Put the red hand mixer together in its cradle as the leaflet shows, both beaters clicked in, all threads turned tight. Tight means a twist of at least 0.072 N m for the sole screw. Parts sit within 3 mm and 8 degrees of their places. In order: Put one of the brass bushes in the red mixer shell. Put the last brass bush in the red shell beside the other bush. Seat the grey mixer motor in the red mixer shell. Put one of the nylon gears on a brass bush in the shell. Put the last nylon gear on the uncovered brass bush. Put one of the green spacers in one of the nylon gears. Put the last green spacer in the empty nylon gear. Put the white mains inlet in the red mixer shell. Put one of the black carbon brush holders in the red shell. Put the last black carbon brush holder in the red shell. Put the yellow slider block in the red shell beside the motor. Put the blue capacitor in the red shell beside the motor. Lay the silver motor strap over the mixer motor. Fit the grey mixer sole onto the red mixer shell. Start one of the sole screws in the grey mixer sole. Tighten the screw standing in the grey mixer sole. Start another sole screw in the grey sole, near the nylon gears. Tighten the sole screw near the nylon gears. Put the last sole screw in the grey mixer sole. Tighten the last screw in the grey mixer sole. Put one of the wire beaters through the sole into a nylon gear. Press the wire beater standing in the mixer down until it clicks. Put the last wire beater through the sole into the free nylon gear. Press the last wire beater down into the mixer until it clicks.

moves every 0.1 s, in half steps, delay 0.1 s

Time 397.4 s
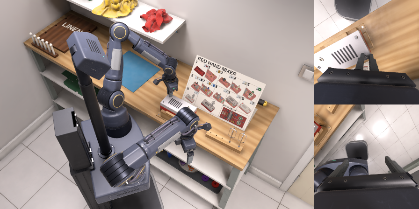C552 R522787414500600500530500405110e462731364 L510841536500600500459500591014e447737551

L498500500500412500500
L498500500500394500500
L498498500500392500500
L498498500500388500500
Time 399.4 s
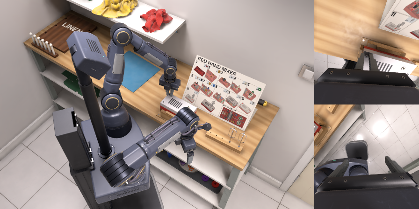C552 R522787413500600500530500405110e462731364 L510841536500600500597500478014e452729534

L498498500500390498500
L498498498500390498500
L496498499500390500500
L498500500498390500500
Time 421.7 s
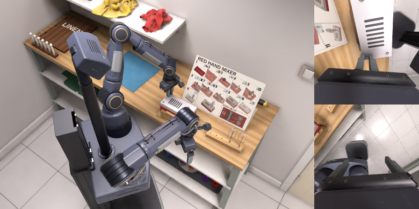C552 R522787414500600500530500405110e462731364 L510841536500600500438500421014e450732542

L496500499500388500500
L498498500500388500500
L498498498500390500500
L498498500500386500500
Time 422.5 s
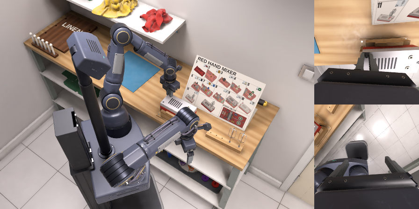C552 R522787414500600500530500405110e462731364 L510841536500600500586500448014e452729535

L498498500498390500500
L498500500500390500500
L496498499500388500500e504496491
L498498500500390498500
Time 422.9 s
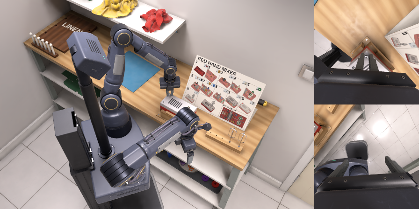C552 R522787413500600500530500405110e462731364 L510841536500600500596500529014e453728532

L498500500500390498500
L498500500500398500487
L498498500500436500500
L498498500500476500500
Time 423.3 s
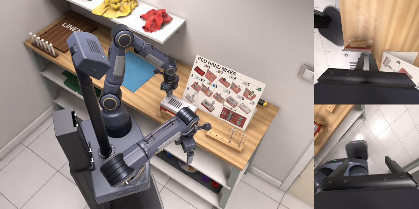C552 R522787413500600500530500405110e462731364 L510841536500600500549500587014e454727529

hold
hold
hold
hold
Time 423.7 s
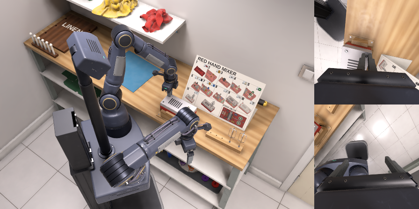C552 R522787413500600500530500405110e462731364 L510841536500600500544500590008e454727529

hold
L496500499500550500500
L496500499500598500500
L496500499500616500500
L498500500500616500500
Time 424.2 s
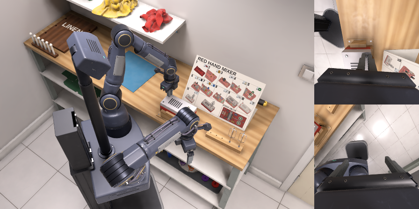C552 R522787413500600500530500405110e462731364 L510841536500600500574499568008e453728530

L498500500500618500500
L498500500500618500500
L498500500500616500500
L498500500500616500500
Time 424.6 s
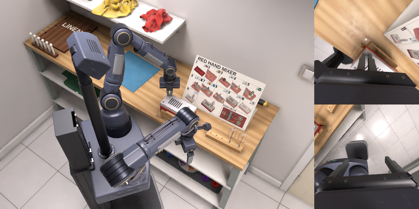C552 R522787413500600500530500405110e462731364 L510841535500600500597500475008e452729535

L498500500500614500500
L498500500500616500500
L498500500500616500500
L498500500500614500500
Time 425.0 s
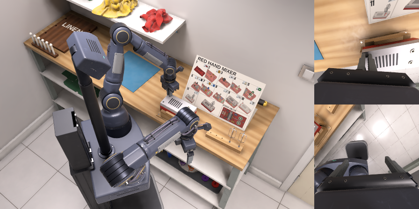C552 R522787414500600500530500405110e462731364 L510841536500600500543500410008e451731538

L498500500500616500500
L498500500500618500500
L498500500500618498500e494510521
L498500500500618498500
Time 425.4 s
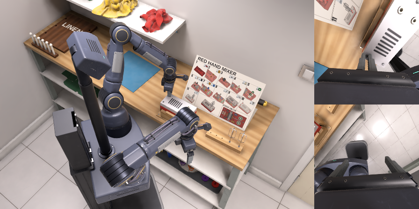C552 R522787414500600500530500405110e462731364 L510841536500600500458500409008e450732542

L498500498502618500500
L498500498502614500500
L498498498500588500500
L498498500500564500500
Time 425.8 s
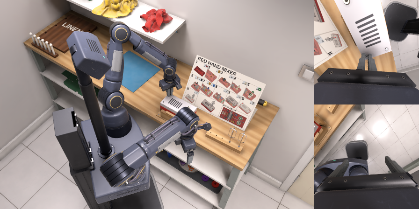C552 R522787414500600500530500405110e462731364 L510841536500600501404500472008e449734545

L498498500500552500500
L498498500500550500500
L498498500500550500500
L498498500500498500500
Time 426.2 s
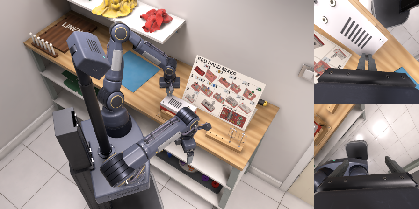C552 R522787414500600500530500405110e462731364 L510841536500600500401500512008e448735547

hold
hold
hold
hold
L498500500500516500500
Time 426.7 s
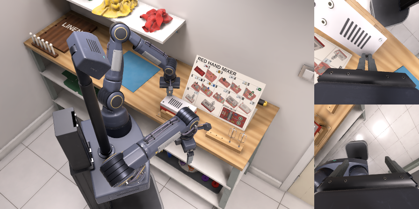C552 R522787414500600500530500405110e462731364 L510841536500600500400500506008e449734546

L498500500500532500500
L498500500500540500500
L498500500500542500500
L498500500500540500500
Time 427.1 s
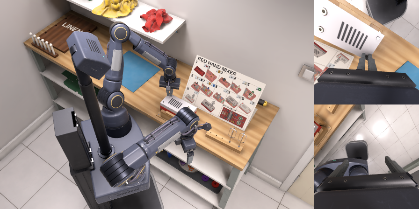C552 R522787414500600500530500405110e462731364 L510841536500600500404500529008e448735547

L498500498500540500500
L496500497500540498500
L496500499500538498500
L498500500500524500500
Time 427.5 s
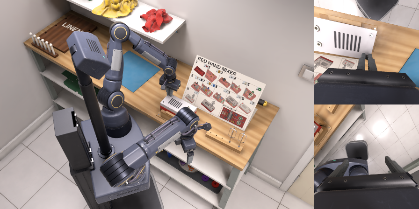C552 R522787414500600500530500405110e462731364 L510841536501600501417500556008e448736548

hold
hold
L498500500500500500510
L498500500500500500506
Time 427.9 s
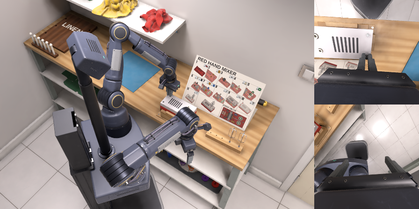C552 R522787413500600500530500405110e462731364 L510841536500600500421500561008e448736548

hold
hold
L498494500
L498480500500498500500
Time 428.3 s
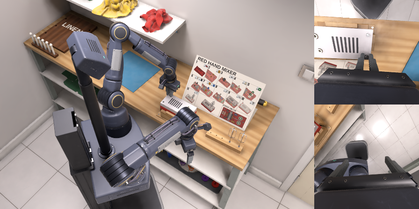C552 R522787414500600500530500405110e462731364 L510841536500600500421500561014e448736548

L501464496500496500500
L518448481498488500500
L540438465496478501504
L560442447495466503500
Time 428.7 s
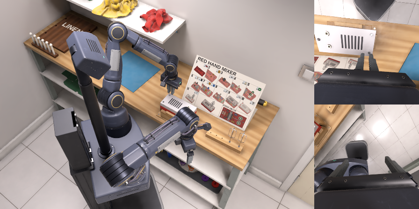C552 R522787414500600500530500405110e462731364 L514831532500600499416501554014e447734546

L577452434493458505522
L584464427491452504500
L588470426491448502517
L589476424490444500500
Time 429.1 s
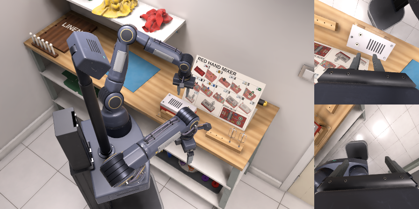C552 R522787414500600500530500405110e462731363 L532822517498600493402500521047e463738544

L589478422488440500500
L591484423488436500500
L593488425488436498500
L590492427489440496500
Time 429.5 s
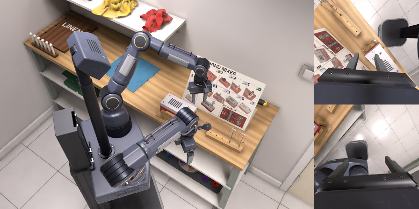C552 R522787413500600500530500405110e462731363 L553818500504599484403500474048e479743536

L590494427491442494500
L592498427491442492500
L594504427491446492500
L594512429493450493500
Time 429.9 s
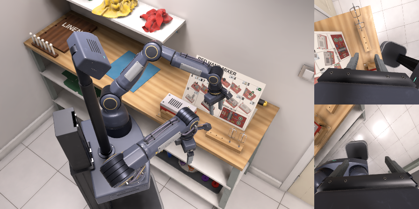C552 R522787413500600500530500405110e462731363 L573818483515597482423500436048e493749522

L592518431493454493500
L577528442495464493500
L555538458497474493500
L531536480499484496500
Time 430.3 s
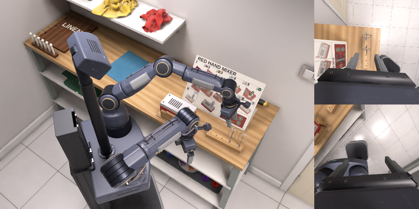C552 R522787413500600500530500405110e462731363 L590825470523596484443500418048e504759508

L511530494498492498500
L500516502
L497506504
L498500502500500498500
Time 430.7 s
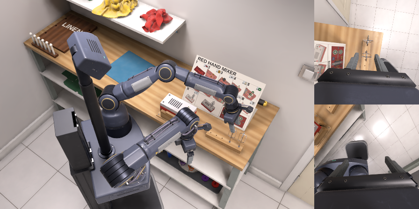C552 R522787413500600500530500405110e462731363 L592829469525596484446500416048e505761507

hold
hold
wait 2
L497496504
hold
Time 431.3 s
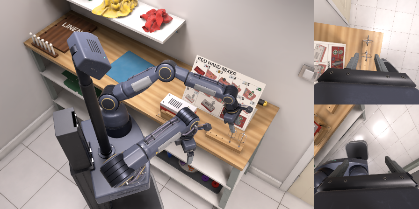C552 R522787413500600500530500405110e462731363 L592829469525596484446500416048e505761507

L497498504
hold
L498498502
hold
L496502499
L494510499500502500500
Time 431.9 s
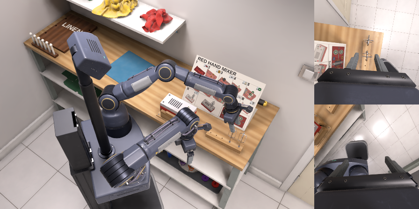C552 R522787413500600500530500405110e462731363 L592829469525595484446500416048e505761507

L496520499500504500500
L496528499
L496530499e509516508
L498530502
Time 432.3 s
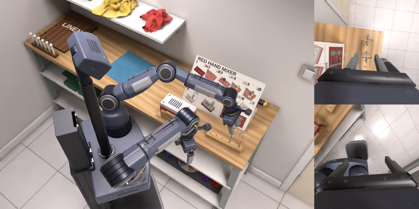C552 R522787413500600500530500405110e462731363 L592835469525596484445500417048e506763508

L498526502
L498520502
L498512502
hold
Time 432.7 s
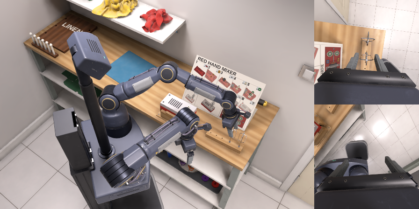C552 R522787413500600500530500405110e462731363 L592840469525596484445500417048e507765508

L496500501
L496498501500500500487
L498498502
hold
hold
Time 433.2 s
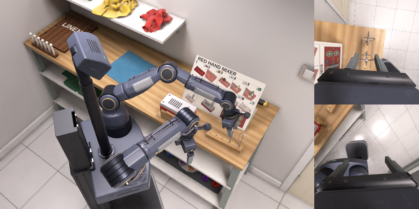C552 R522787413500600500530500405110e462731363 L592840469525596484445500417044e507765508

hold
L498498500500500500492
hold
hold
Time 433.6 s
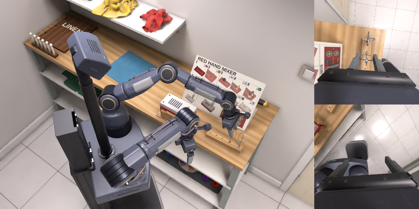C552 R522787413500600500530500405110e462731363 L592840469525596484445500417038e507765508

L498498502498500500504
hold
hold
hold
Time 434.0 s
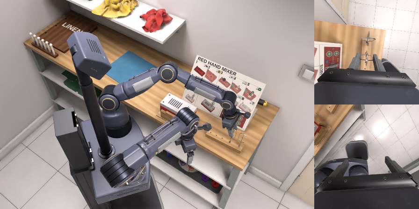C552 R522787413500600500530500405110e462731363 L592840469525596484445500417039e507765508

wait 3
L496482501
L496464501
L498446500
L496436501
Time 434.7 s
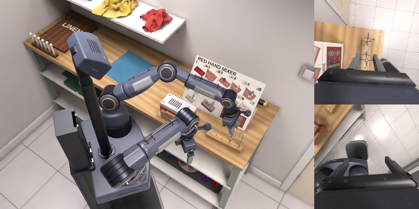C552 R522787413500600500530500405110e462731363 L592835469525596484445500417039e506764508

L483422513
L466416528
L446416544500502500500
L430426555
